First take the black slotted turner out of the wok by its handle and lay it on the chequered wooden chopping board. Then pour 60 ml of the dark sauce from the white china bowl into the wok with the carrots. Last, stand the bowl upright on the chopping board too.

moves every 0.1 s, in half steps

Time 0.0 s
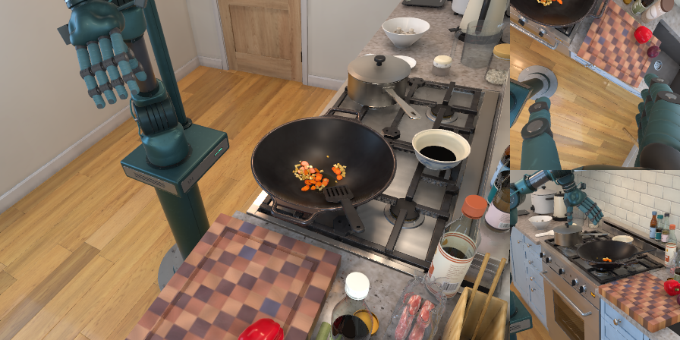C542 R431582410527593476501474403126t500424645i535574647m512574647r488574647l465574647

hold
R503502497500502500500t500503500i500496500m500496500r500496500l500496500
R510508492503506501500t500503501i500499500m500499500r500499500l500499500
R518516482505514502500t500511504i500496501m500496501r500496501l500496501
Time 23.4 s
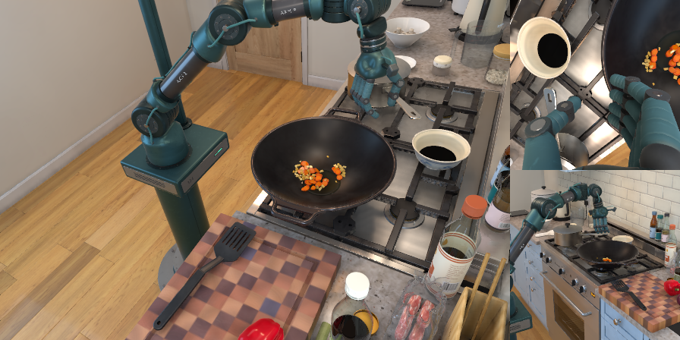C542 R568638456518597483403515480040t500470644i535528647m512528647r488528647l465528647

R539516473487500488500
R540514475487500488500
R540514475488500487500
R540514475488500487500
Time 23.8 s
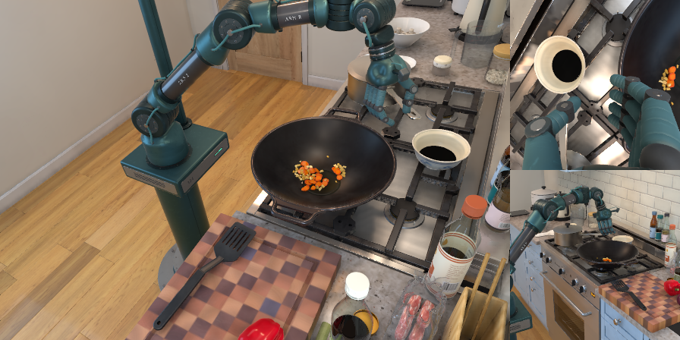C542 R576641451526593475405521478040t500470644i535528647m512528647r488528647l465528647

R538512476488500486500
R539510478486498486500
R535510479488498487500
R523508488
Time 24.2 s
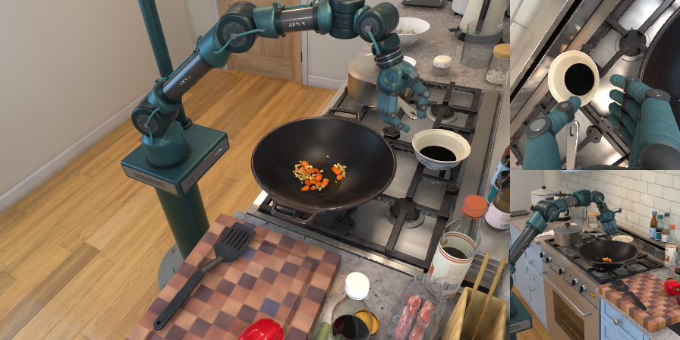C542 R583643447534588467407527475040t500470644i535528647m512528647r488528647l465528647

R509502494497500497500
hold
hold
R500500500
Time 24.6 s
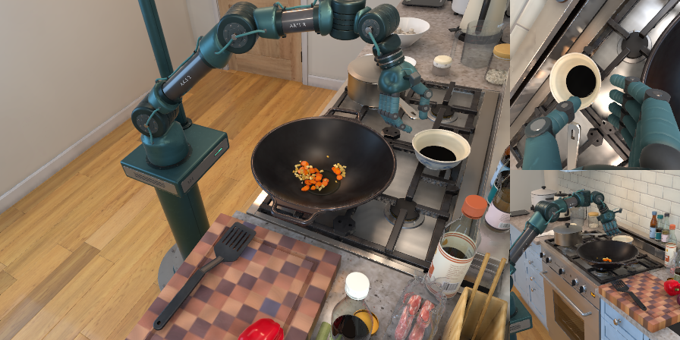C542 R584643446535588467407527475040t500470644i535528647m512528647r488528647l465528647

hold
R502502499t500501500m500499500r500499500l500499500
R503516497504500500500
R507532491507498501500t500502500i500498500m500498500r500498500l500498500
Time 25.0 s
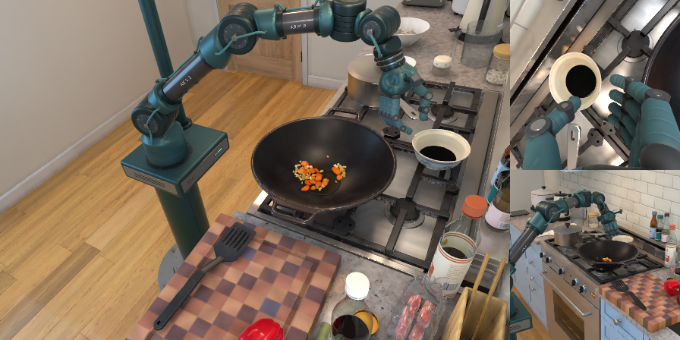C542 R584646446535588468407528475039t500470644i535528647m512528647r488527647l465527647

R511552485510498503500t500503499r500498499
R517564482512496504500t500501500m500498500r500498500l500498500
R517564482510496504500t500503500
R515552483507498501500t500509498i500497499m500496499r500496499l500496499
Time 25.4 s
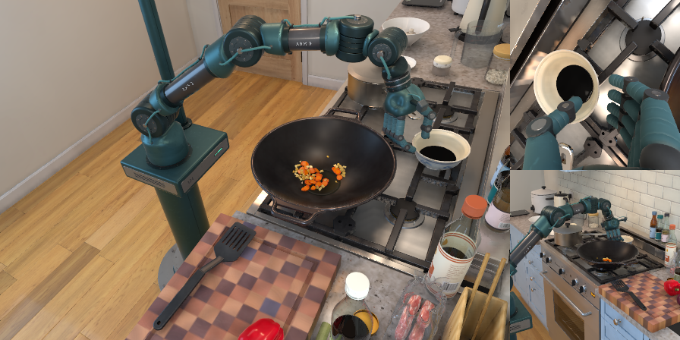C542 R588658443533591475407527475035t500472644i535526647m512526647r488526647l465526647

R515546490t500502500i500497500m500497500r500497500l500497500
R513542490t500503500i500498500
R513536490t500510497i500495499m500495499r500495499l500495499
R511530489t500501501i500498500m500498500r500498500l500498500
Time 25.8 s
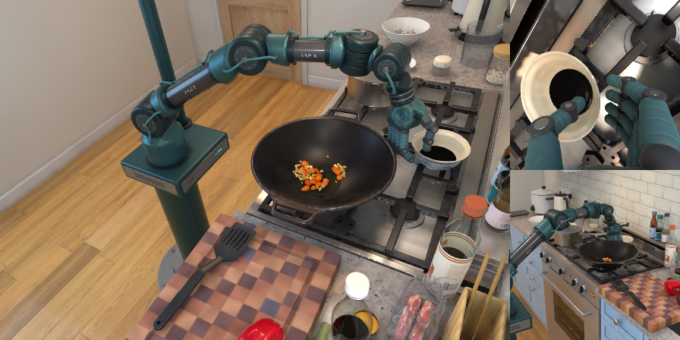C542 R590666441533591476407527476025t500478643i535522646m512522646r488521646l465521646

R507518495t500504500i500498500m500498500r500498500l500498500
R502506499t500510497i500495499m500495499r500495499l500495499
Rt500499500i500501500m500501500r500501500l500501500
Rt500499501i500500501m500499500r500499500l500499500
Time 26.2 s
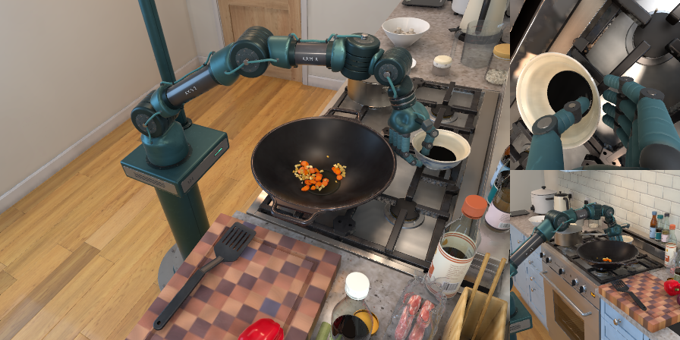C542 R591667440533591476407527476019t500482642i535520646m512519646r488519646l465519646

Rt500500502i500498501m500497501r500498501l500497501
R500500500501500502500
Rt500503501i500495500m500496500r500496500l500495500
Rt500504500i500495500m500495500r500495500l500494500
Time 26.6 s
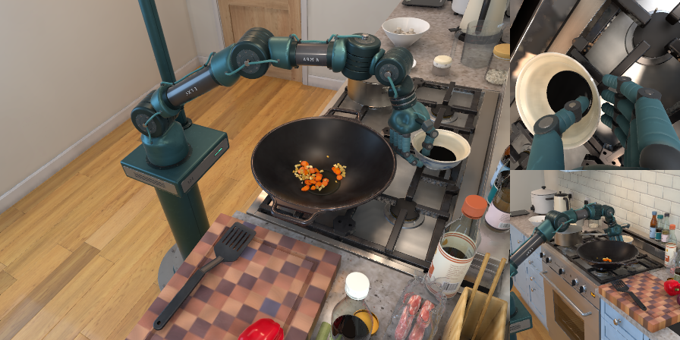C542 R591668440532592476407527476016t500482644i535517647m512516647r488517647l465516647

Rt500505500i500495500m500495500r500495500l500494500
Rt500505500i500495500m500495500r500495500l500495500
Rt500505500i500495500m500495500r500495500l500494500
Rt500505500i500495500m500495500r500495500l500494500
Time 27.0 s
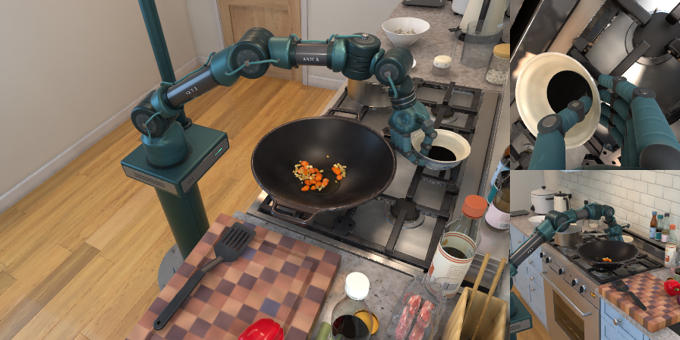C542 R591667440532592476407527476006t500487644i535512647m512511647r488511647l465509647

Rt500505500i500495500m500495500r500495500l500494500
Rt500505500i500495500m500495500r500495500
Rt500505500i500495500m500495500r500495500
Rt500504498i500498499m500498499r500498499l500498499
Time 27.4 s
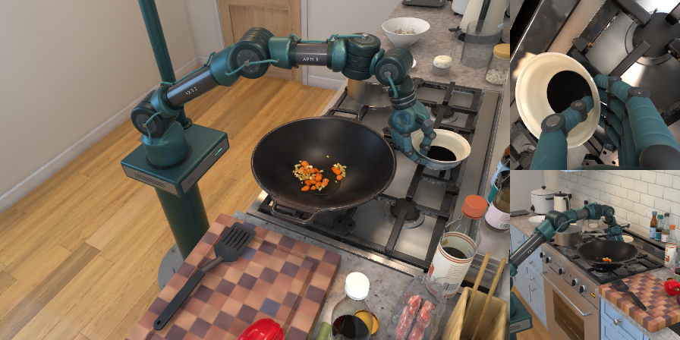C542 R591667440532592476407527476000t500490645i535506647m512507648r488507647l465505647

Rt500513493i500496497m500494497r500495497l500495497
Rt500522487i500493496m500491495r500491495l500491495
Rt500524485i500492496m500489494r500490495l500491495
Rm500488494r500489495l500493497
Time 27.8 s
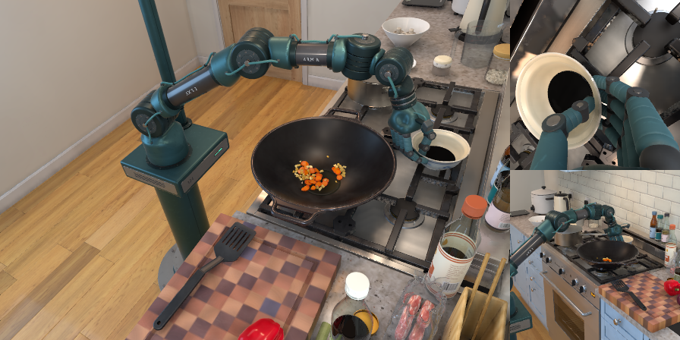C542 R591668440532592476407526476000t500493643i535503644m512507646r488507646l465499644

Rt500522487r500488495l500495498
hold
hold
hold
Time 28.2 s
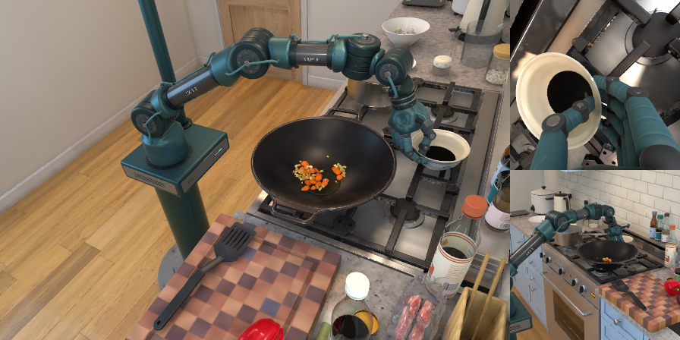C542 R591668440532592476407526476000t500493643i535503644m512507646r488507646l465499644

R500490500500500496500
R499478498503500490500
R497464497502500484500
R495454498503500481500
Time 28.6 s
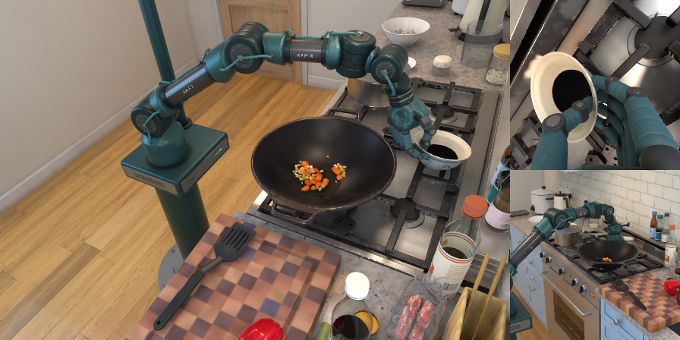C542 R591663440539589477409534476000t500492643i535502644m512507646r488507647l465500645

R491442499505498481500i500497499l500493497
R485436495507498480500
R478428494505498481500
R473424492505498481500
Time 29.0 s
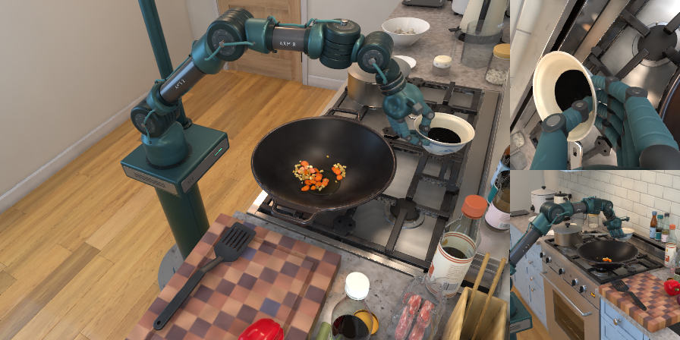C542 R588650439550584481414546476000t500492644i535502644m512507646r488507647l465500645

R460428486504498483500
R444440479505498485500
R432458476
R423474471501498497500
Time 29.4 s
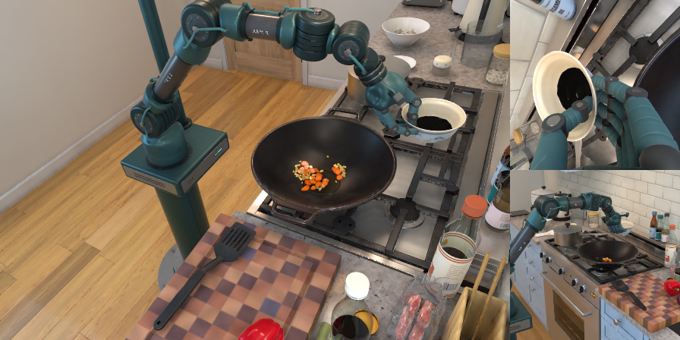C542 R576639435557581484418553477000t500492644i535502644m512507646r488507647l465500645

R422486471500496500500
R419490470
R419492470501498502500
R419492470499498503500
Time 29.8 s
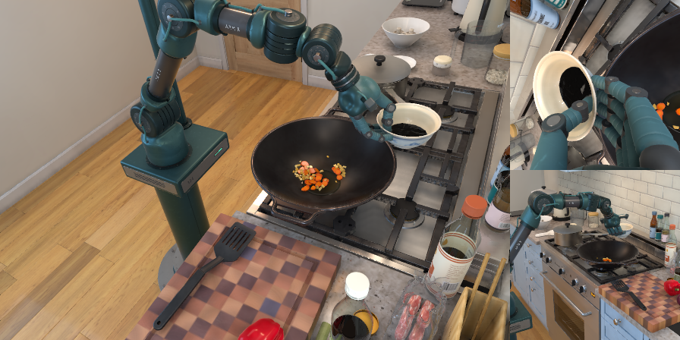C542 R559637428556581485418552475000t500492644i535502644m512507646r488507647l465500645

R419492470499498503500
R417492471499496503500
R420494472m500488495l500493495
R422496471500498504500
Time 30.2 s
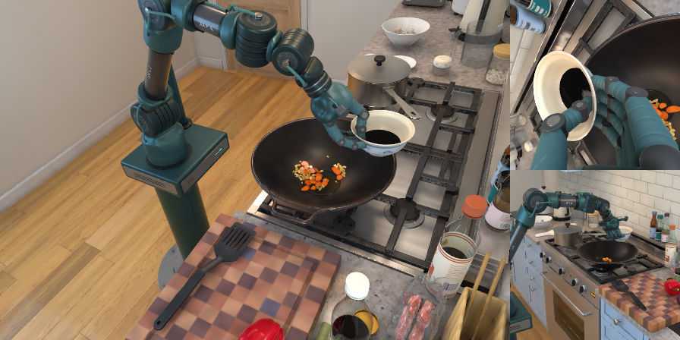C542 R543636422555582485418550473000t500492644i535502644m512507646r488507647l465500645

R419496470499498507500
R419500470499496507500
R419500470499498507500
R419504470499498507500
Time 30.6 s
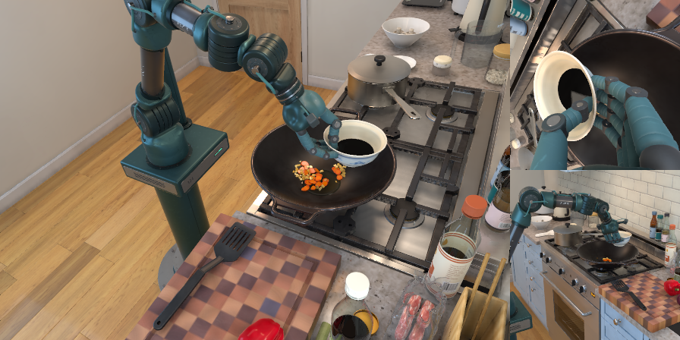C542 R526636416551585485416545471000t500492644i535502644m512507646r488507647l465500644

R420502472497498508500
R421504469497498510500
R423506471496498512500
R426506472496498510500
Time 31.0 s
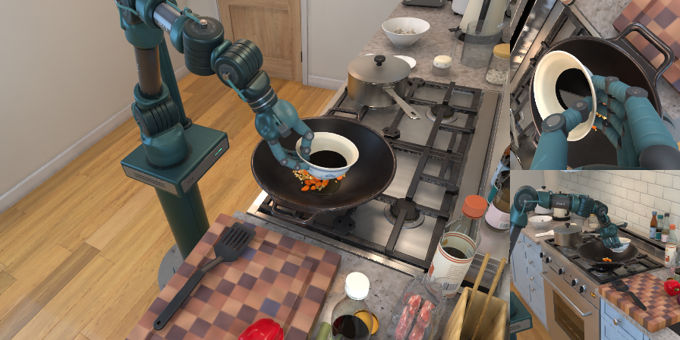C542 R509638409544588483413538468000t500492644i535502644m512507646r488507647l465500644

R435504477497498508500
R445504481499498507500
R460502486498498505500
R470502490500500504500
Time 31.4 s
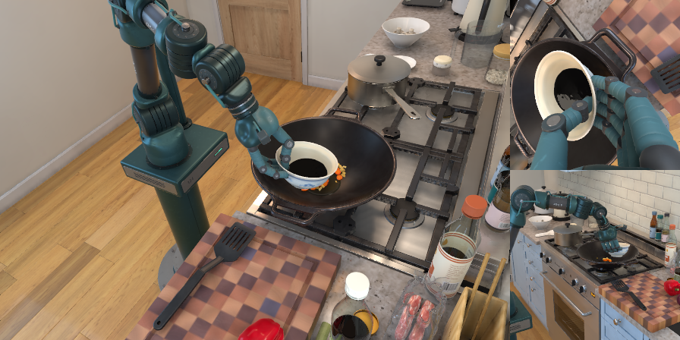C542 R499639405540590482412533466000t500492644i535502644m512507646r488507647l465499644

R485500495501500502500
hold
hold
hold
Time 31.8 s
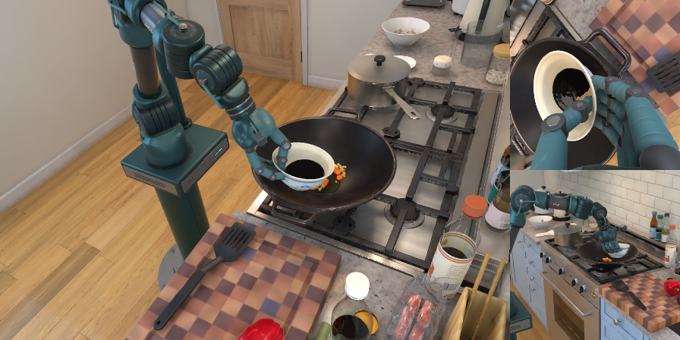C542 R498639405539590482412532466000t500492644i535502644m512507646r488507647l465499644

hold
R504496490498488505500
R510494477496476510500
R515492468494468513500
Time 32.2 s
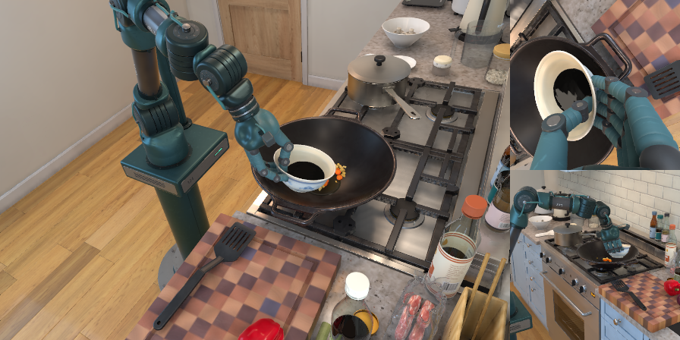C542 R499638402536592485414527456000t500492644i535502644m512507646r488507647l465499644

R520492468494466513500
R522492469494466511500
R523494471494466511500
R524494473493464509500
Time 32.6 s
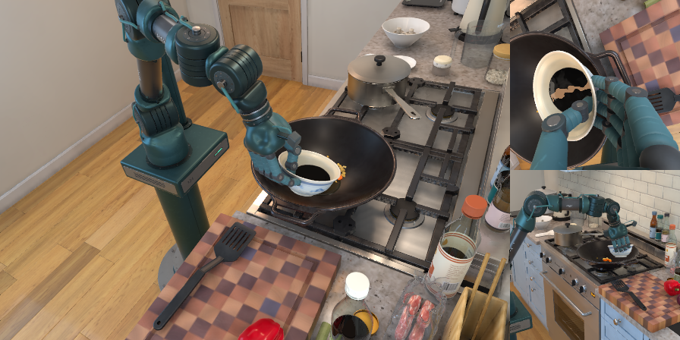C542 R503637396531594489426516435000t500492644i535502644m512507646r488507647l465499644

R526496474493464509500t500522487r500487494l500494498
R528498478492466507500
R530500479492466507500
R531498481490464506500
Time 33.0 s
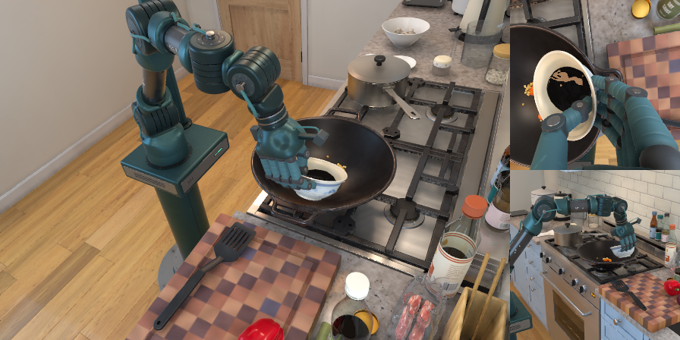C542 R509637391527596490444508417000t500492644i535502644m512507646r488507646l465499644

R532498483490464506500
R533496486491464506500
R534498488491466506500
R533496491489466505500
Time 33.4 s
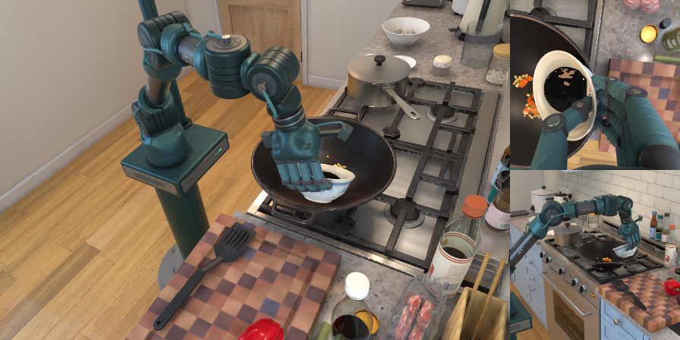C542 R516636388525596490467499406000t500492644i535502644m512507646r488507646l465499644

R535494495486466503500
R529496497488470503500
R524496501490476502500
R518498501492482501500
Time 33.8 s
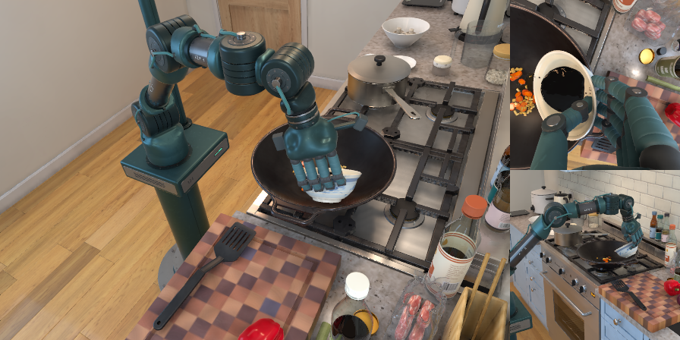C542 R522636388526596487487490401000t500492644i535502644m512507646r488507646l465499644

R512498502494488500500
R507498501496492502500
R506498504496494502500
R505498502496496502500
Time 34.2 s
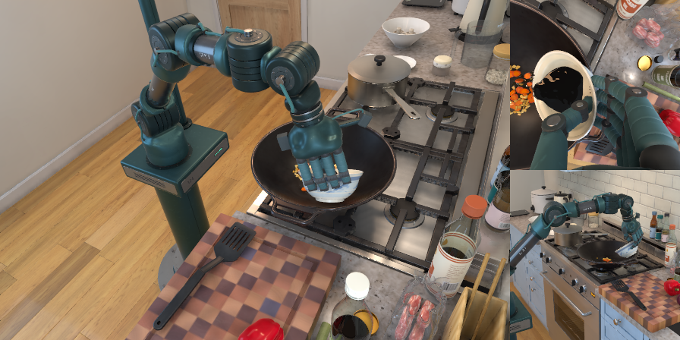C542 R524636388525596485493486401000t500492644i535502644m512507646r488507646l465499644

R503496503497496499500
R505498502498494501500
R505498502498494501500m500489496l500494497
R505500502498496501500
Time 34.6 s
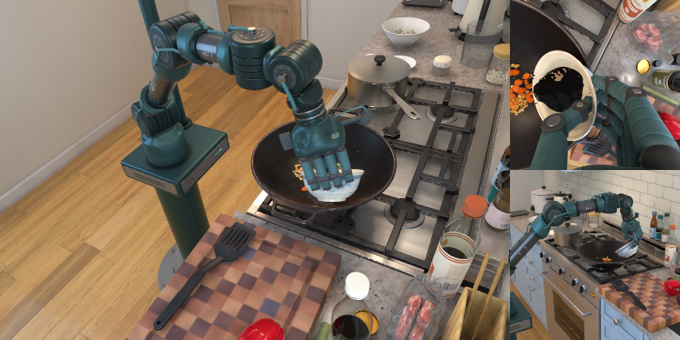C542 R525636388526595484497484401000t500492644i535502644m512507646r488507646l465499644

R504498500496496500500
R505498502496494500500
R505498502496494500500
R503498503498496501500
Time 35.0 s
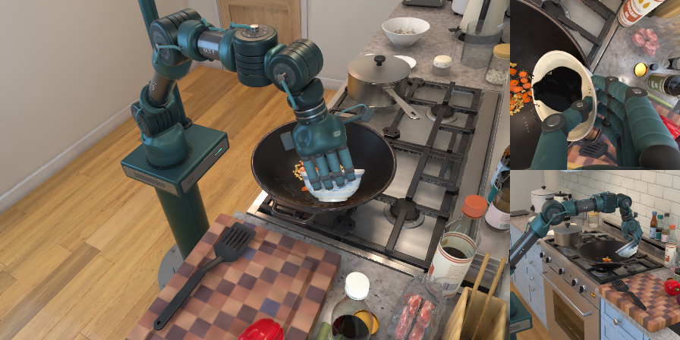C542 R526636389526595481500481402000t500492644i535502644m512507647r488507646l465499644

R503498503498496501500
R503498503496498502500
R503498503496498500500
R502498504496498500500
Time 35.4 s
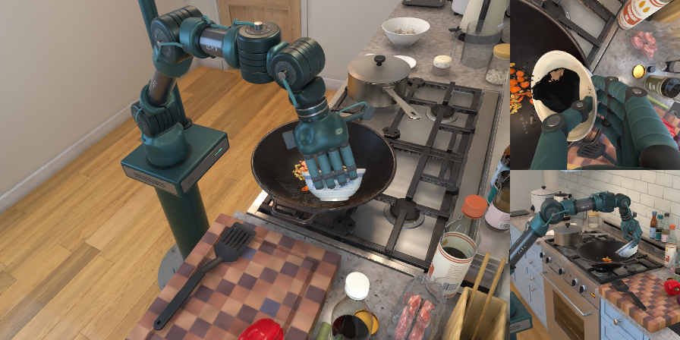C542 R527636389526594479502478402000t500492644i535502644m512507647r488507646l465499644

R499498503496498500500
R502498506494498500500
R502498506494498500500
R502500504494500500500
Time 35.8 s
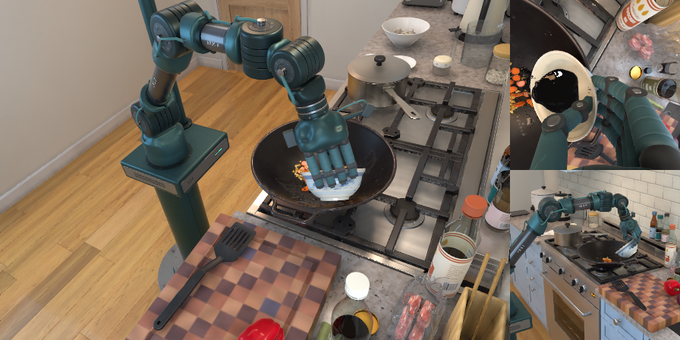C542 R527635390527593475504473404000t500492644i535502644m512507647r488507646l465499644

R499500503496500500500
R502498504496500500500
R500498504494500500500
R500500506494502500500
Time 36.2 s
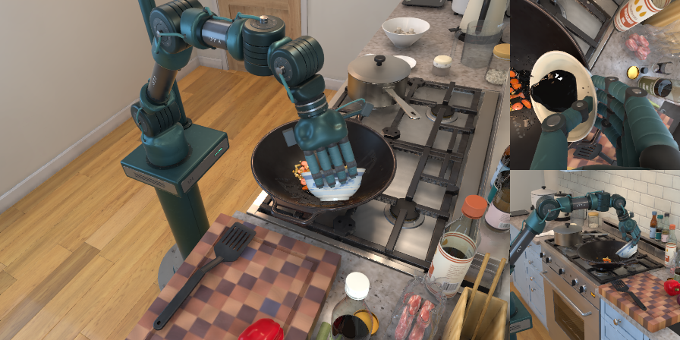C542 R527636390527592471503469405000t500492644i535502644m512507647r488507646l465499644

R500498504494502500500
R500498504494500500500
R500498504492500501500
R500500506492500501500
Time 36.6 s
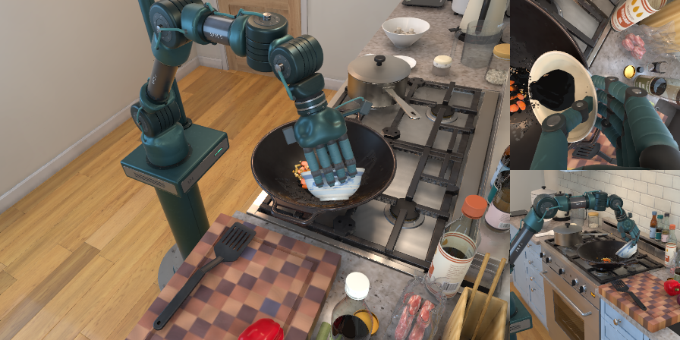C542 R527636391526590466503464407000t500492644i535502644m512507647r488507646l465498644

R500500506491500499500
R500500506491502499500
R501500508489502500500
R501500508489500500500
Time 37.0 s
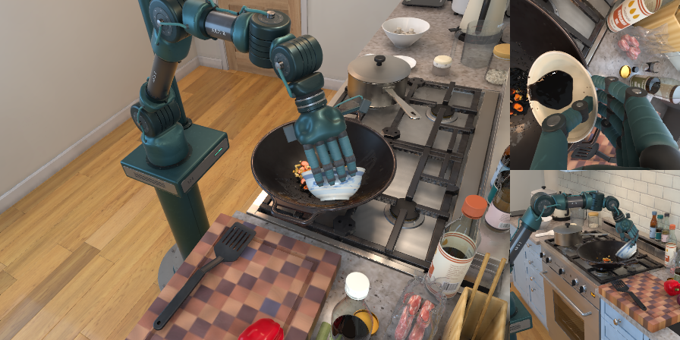C542 R527636393526588459502457410000t500492644i535502644m512507647r488507646l465498644

R499500509489500500500
R501502508489502500500
R502502510489502500500
R500500506492500501500
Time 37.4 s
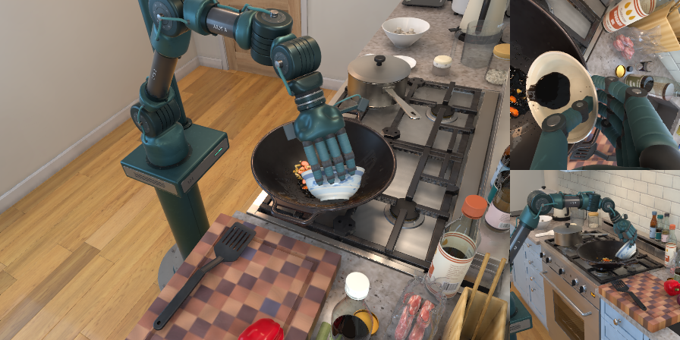C542 R527636394526584452502450413000t500492644i535502644m512507647r488507646l465498644

hold
hold
hold
hold
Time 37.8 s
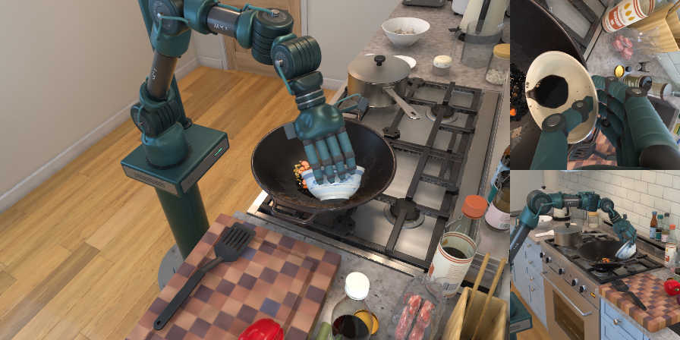C542 R527636394526584452502450414000t500492644i535502644m512507647r488507646l465498644

R498498501
hold
R498500501
hold
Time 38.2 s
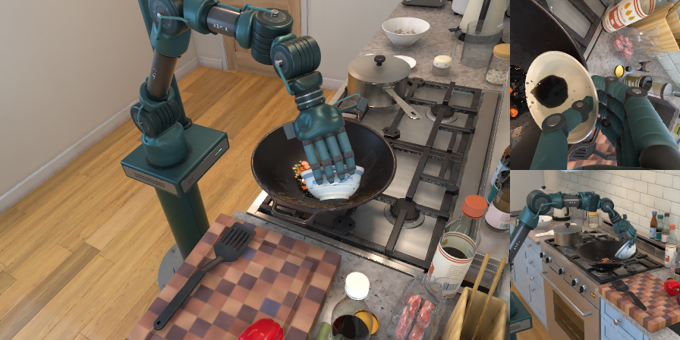C542 R527637394526584452502450414000t500492644i535502644m512507647r488507646l465498644

hold
hold
hold
R500492494506502500500
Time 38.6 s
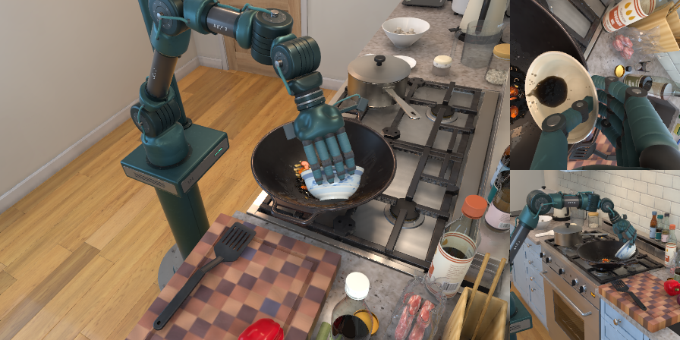C542 R527637394526584452502450413000t500492644i535502644m512507647r488507646l465498644

R497486488514502498500
R494482481523504499500
R489476479529508497500
R475480482532522494500
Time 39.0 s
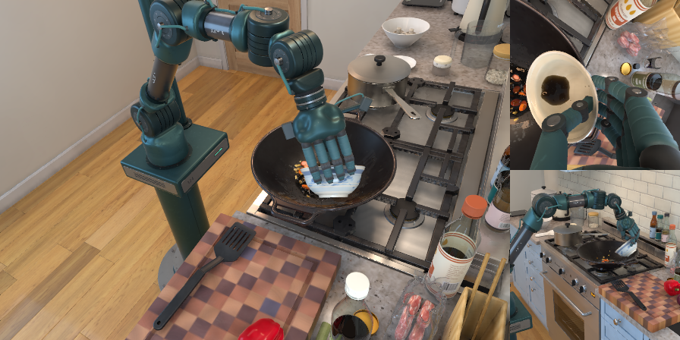C542 R526633391525591466497465406000t500492644i535502644m512507647r488506646l465498644

R461486490529534492500
R454494499527544491500
R452498504525548492500
R451498507524548490500
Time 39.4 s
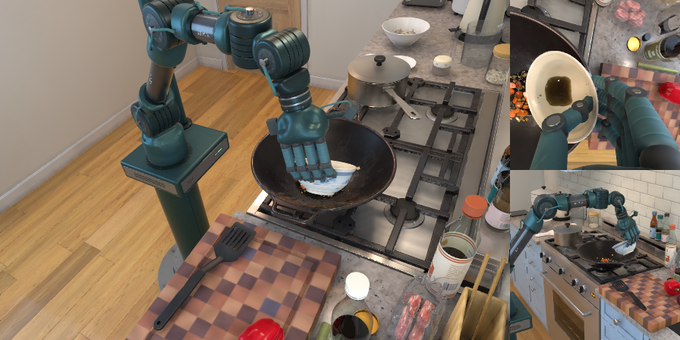C542 R516632390521595476465484408000t500492644i535502644m512507647r488507646l465498644

R450500505524548490500
R454496497523546487500
R454494488522546480500
R458494480521544477500
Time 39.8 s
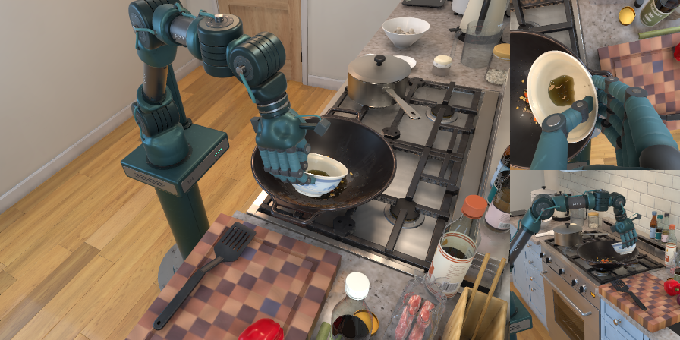C542 R507631389525595483436503423000t500492644i535502644m512507647r488507646l465498644

R459492478522544474500
R462492475521542472500
R458492472520544470500
R454498460518544471500
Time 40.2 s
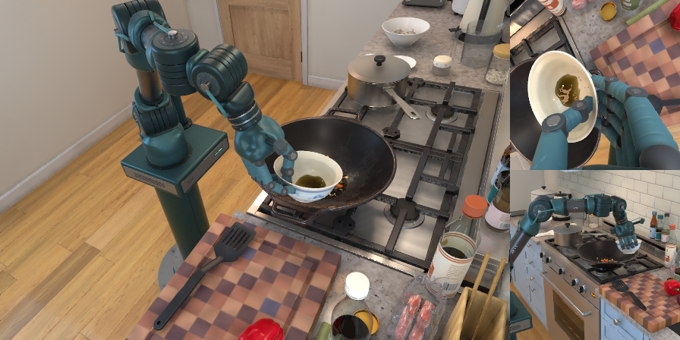C542 R499630384538591487419526448000t500492644i535502644m512507647r488507646l465498644

R447504448515546474500
R438516428512546476500
R434524417508546477500
R439542419504540483500
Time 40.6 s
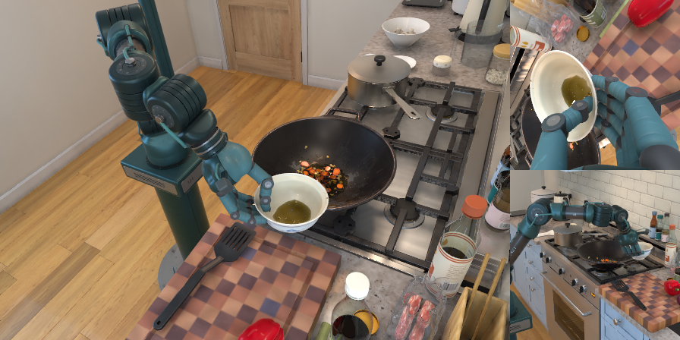C542 R487634368547586480412543479000t500492644i535502644m512507647r488507646l465498644

R451556431501534487500
R465570451501524491500
R476580469500516496500
R487584479499510498500
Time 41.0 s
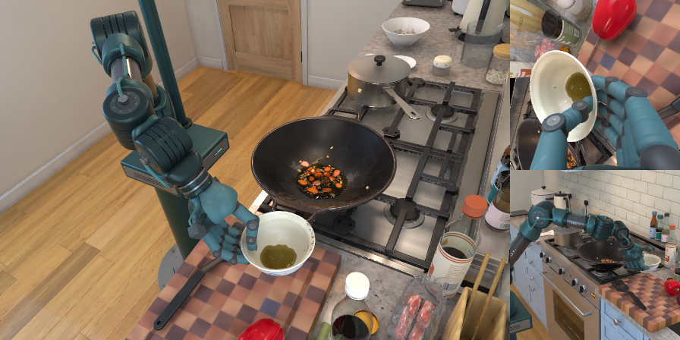C542 R480649359548584473412548493000t500492644i535502644m512507647r488507646l465498644

R492578486498506501500
R495562493
R497546497500502500500
R499532498
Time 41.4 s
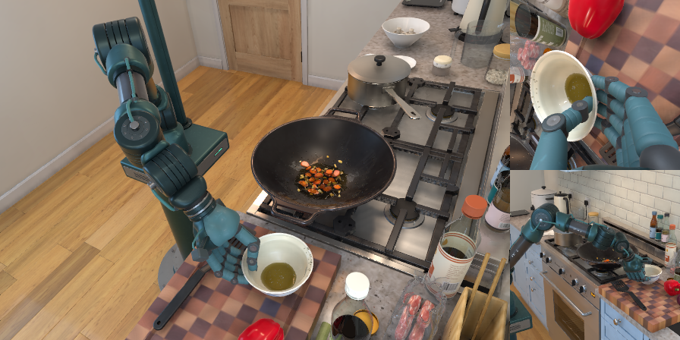C542 R479662357547584472412547495000t500492644i535502644m512507647r488507646l465498644

R500526500
R500514500
hold
hold
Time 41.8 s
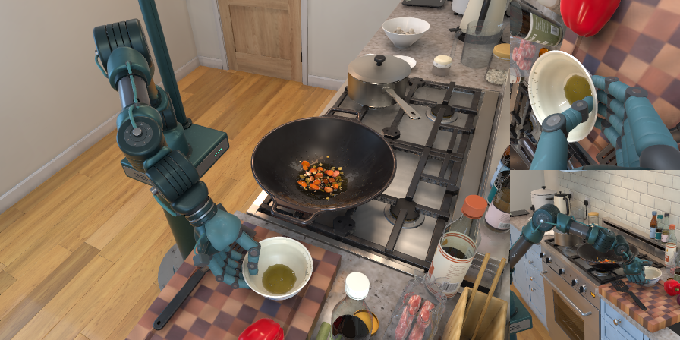C542 R479664357547584471412547495000t500492644i535502644m512507647r488507646l465498644

R501500502t500517491m500491496r500490496l500496498
Rt500506498i500499500m500497499r500497499l500499500
Rt500499500i500501500m500501500r500501500l500501500
hold
